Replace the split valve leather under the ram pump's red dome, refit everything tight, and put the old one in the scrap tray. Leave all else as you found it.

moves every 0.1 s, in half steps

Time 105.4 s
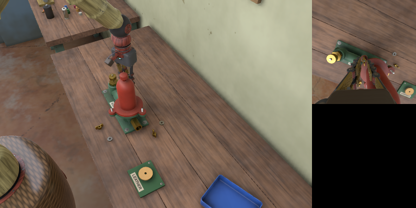C546 R462689464500600500574500433021e419545402

R500498498500620500500
R501496496502620500500
R501496496502620500500
R501496496500620500500
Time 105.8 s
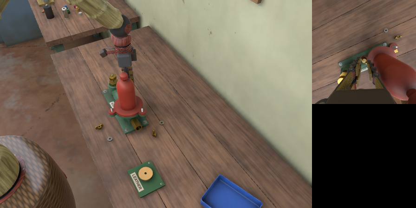C546 R463689464500600500499500400021e419545402

R499498496500620502500
R500496498500618500500
R500496498502620500500
R500496498502620500500
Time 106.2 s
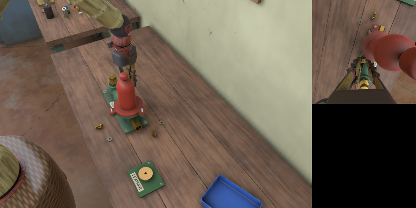C546 R463689464500600500425500433021e419545402

R499496496500620500500
R501496496500618500500
R500496498500618500500
R501500496500610500500
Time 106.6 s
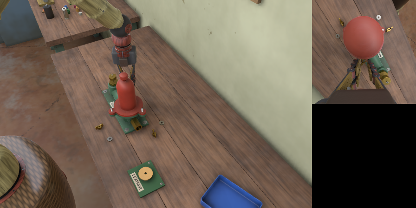C546 R463689464500600500401500510021e419545402

R499514496500558500500
R501526496500494500500
R500522498500434500500
R500506498502400500500
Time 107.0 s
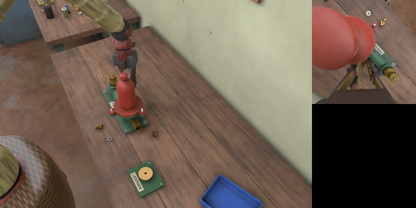C546 R463693464500600499402500518021e420548403

R498496498502384500500
R499496496500380500500
R499496496500380500500
R499496496500380500500
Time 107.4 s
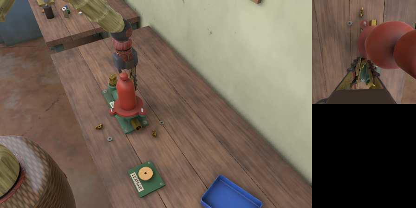C546 R463693464500600500420500440021e420548403

R499496496500380500500
R501496496500380500500
R501496496500380500500
R501496496500380500500
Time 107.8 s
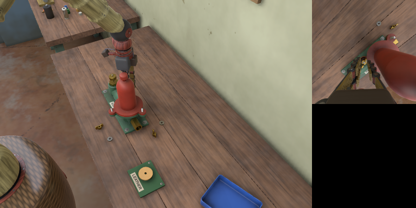C546 R463693464500600500491500400021e420548403

R499496496500380500500
R501496496500380500500
R501496496500380500500
R501496496500380500500
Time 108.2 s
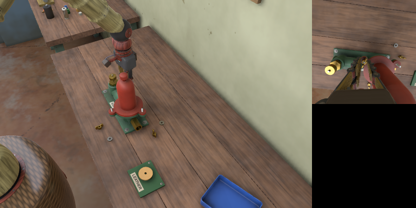C546 R462693464500600500568500427021e420548403

R500496498500382500500
R500494498500392500500
R500480498500442500500
R503466496500506498500
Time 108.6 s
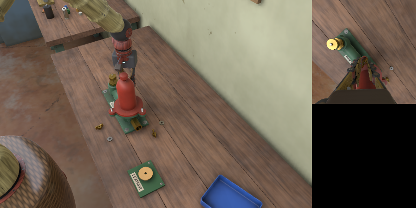C546 R462692464499600500599501486021e420547403

R500468498500566498500
R499486496500600500500
R499498496500616502500
R500500498500620502500
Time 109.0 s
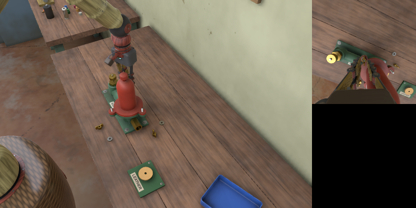C546 R462688464500600500574500433021e419545402

R500498498500620500500
R501496496500620500500
R501494496502620500500
R501496496502620500500
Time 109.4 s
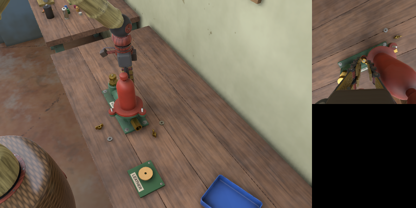C546 R463688464500600500499500400021e419545402

R499498496500618500500
R498498498500618500500
R500496498500620500500
R500496498500620500500
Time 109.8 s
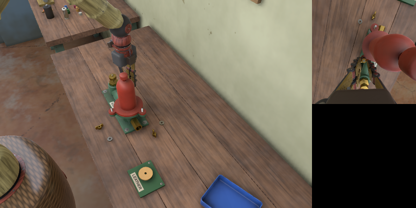C546 R462688464500600500426500433021e419545402

R501496496500620500500
R499496496500620500500
R501496496502620500500
R500500498502608500500
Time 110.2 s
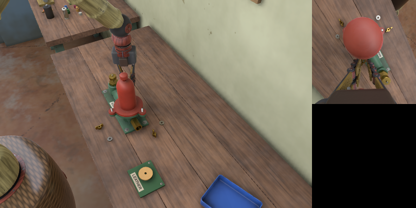C546 R462688464500600500401500511021e419545402

R500514498500556500500
R498526498500494500500
R498522498500436500500
R500506498500400498500
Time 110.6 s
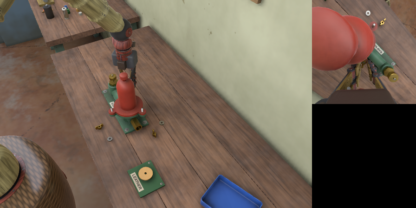C546 R462693464500600500402500518021e420548403

R501496496500382498500
R499494496500380500500
R499494496500380500500
R501496496500380500500
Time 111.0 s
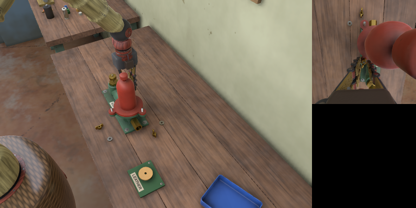C546 R462693464500600500420500440021e420548403

R501496496500380500500
R501496496500380500500
R499496496500380500500
R499496496500382500500
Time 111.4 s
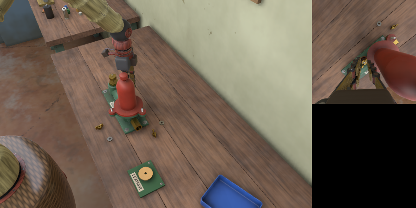C546 R463693464500600500491500400021e420547403

R499496496498382500500
R501496496498380500500
R500496498500380500500
R500496498500380500500
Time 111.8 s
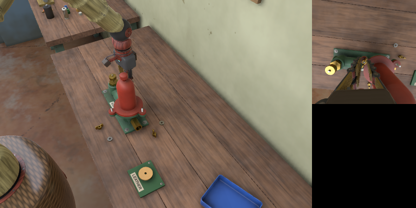C546 R462693464500600500568500426021e420548403

R501496496500380500500
R501496496500388500500
R503496496500426500500
hold
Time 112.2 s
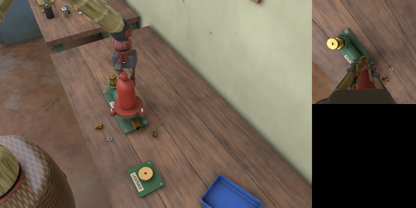C546 R462692464500600500599500490021e420548403

hold
hold
R500480498500516500500
R500466498500538500500
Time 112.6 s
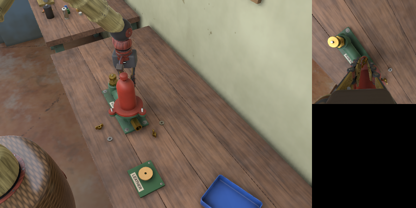C546 R462692464500600500599500489021e420547403

R500468498500572500500
R499486496500600500500
R499498496500616500500
R500500498500618500500
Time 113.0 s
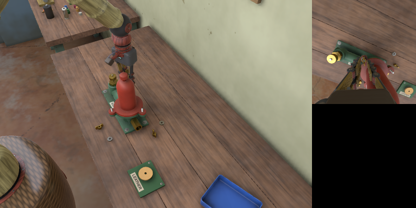C546 R463688464500600500574500433021e419545401

R498498498500620500500
R499496496500620500500
R499496496502620500500
R501496496502620500500
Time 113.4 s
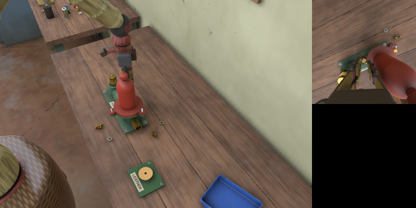C546 R462688464500600500500500400021e419545401

R501496496500620500500
R501496496500620500500
R500498498500620500500
R500498498500618500500
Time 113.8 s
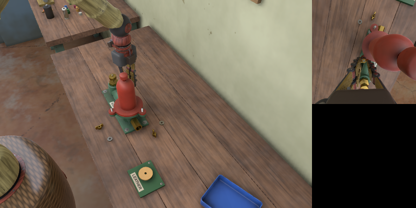C546 R463688464500600500425500434021e419545402

R500496498500618500500
R499496496502620500500
R499496496502620500500
R501500496500612500500
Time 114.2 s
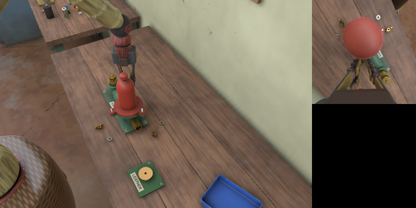C546 R462688464500600500401500511021e419545401

R500514498500574500500
R500530498
R498530498
R500518498
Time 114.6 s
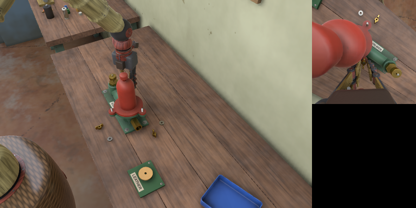C546 R462693464500600500409500542021e420548403

Re513504520
R501500494
R501496496
R501498496500500500487
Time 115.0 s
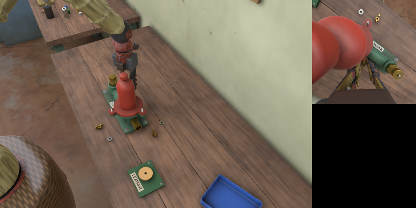C546 R463694464500600500409500542021e421548404

hold
hold
hold
hold
hold
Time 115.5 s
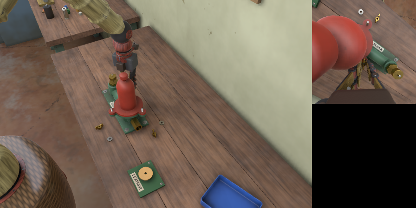C546 R462695464500600500409500542015e421548404

hold
hold
hold
hold
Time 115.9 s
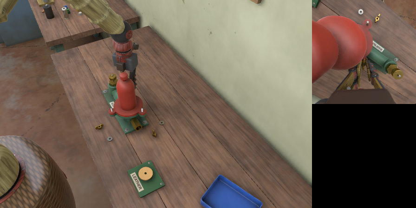C546 R462695464500600500409500542014e421548404

hold
hold
R500496498500458500500
R500496498500414500500
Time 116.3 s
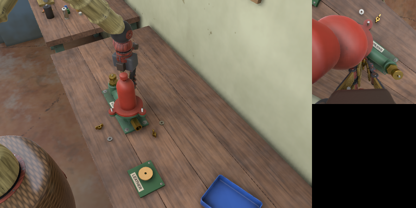C546 R462695464500600500406500534014e421548404

R500496498500390498500
R500496498500390498500
R500494498500390500500
R500494498500390500500
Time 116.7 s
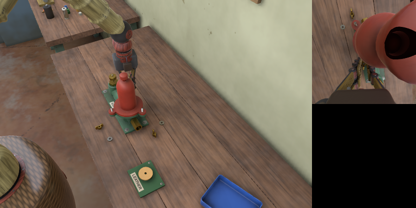C546 R462695464500600500409500459014e421548404

R500494498500390500500
R500494498500390500500
R500494498500390500500
R500494498500388500500
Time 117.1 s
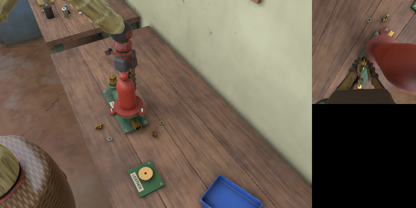C546 R463695464500600500463500407014e421548404

R500494498500388500500
R498496498500396500500
R498492498502434500500
R498488498502472500500
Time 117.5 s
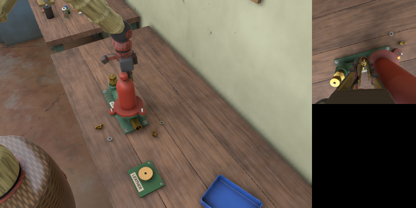C546 R463694464500600500529500404014e421548404

R498488498
hold
hold
R500484498
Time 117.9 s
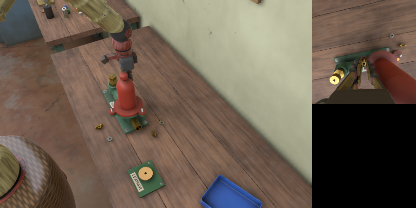C546 R463693464500600500532500405014e420547404

R500470500
R505460505
R512462512500500500500
R534470533500496500500
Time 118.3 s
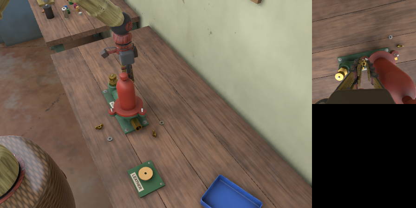C546 R464686466500600500532500405014e419545402

R549486555500492500500
R552522558500488502500
R543556551500484500500
R528586530500484498500
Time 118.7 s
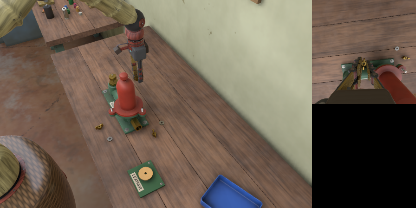C546 R474693478499600499540499409014e426555410

R516598516502486498500
R507600507502490498500
R506588503502494498500
R502564500502496498500
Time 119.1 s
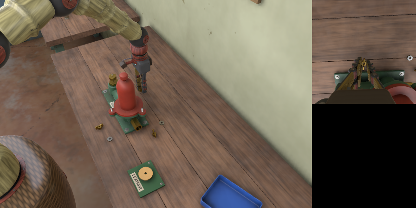C546 R476712480500600499546499411014e431569417

R500542498
R498518498
hold
R499498496
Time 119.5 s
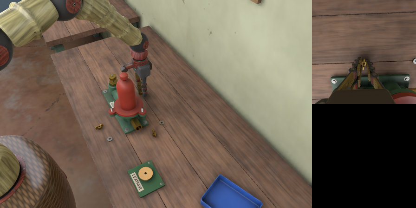C546 R476717480500600500547500412014e432573418

hold
hold
hold
hold
R499494496
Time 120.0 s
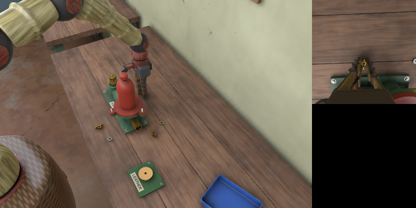C546 R476717480500600500547500412014e432573418

hold
hold
hold
hold
R500502498
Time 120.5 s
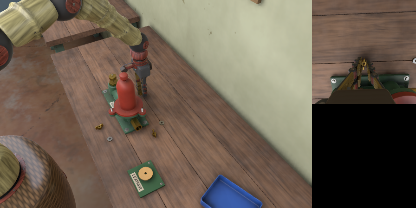C546 R476717480500600500547500412014e432573418

R500506498
R501510496
R501508496500500500510
R501504496500500500509
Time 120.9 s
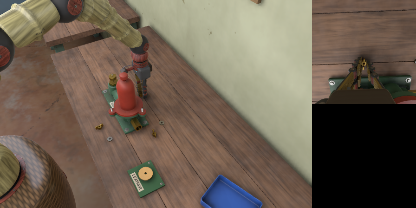C546 R476719480500600499547500412014e432575419

hold
hold
hold
hold
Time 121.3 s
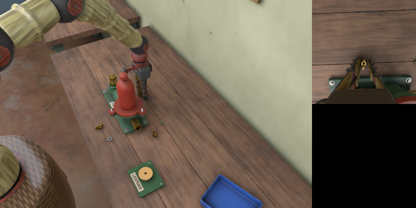C546 R476719480500600499547500412023e432575419

hold
hold
R498480498
R498462498
R497434495
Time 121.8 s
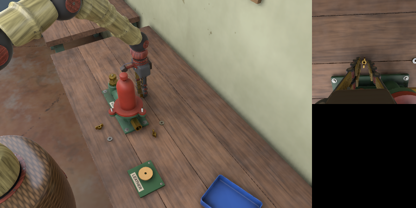C546 R476715480500600500547500412023e432572418

R494416489500498500506
R492394487502496500500
R488388482500494500500
R480394473500492500500
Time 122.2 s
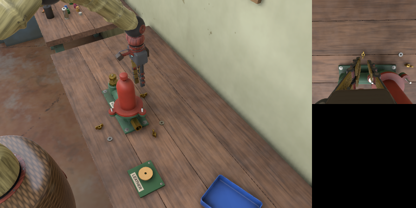C546 R474695478501600501549500413023e427559412

R469410461498492502500
R455442445498494502500
R451476436500494502500
R458502443
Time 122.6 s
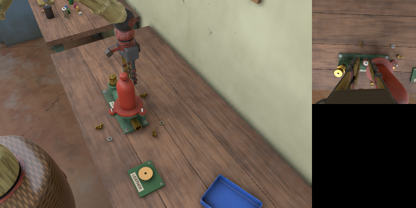C546 R465685467500600501553501416029e420546403

R473508462
R486506482
R497500493498500500500
hold
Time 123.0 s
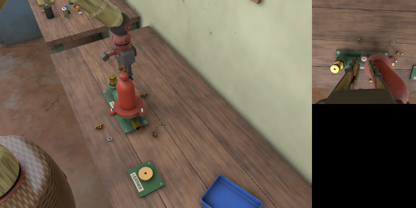C546 R463687464500600500554500416029e419544401

hold
hold
hold
R500510498
R500526498
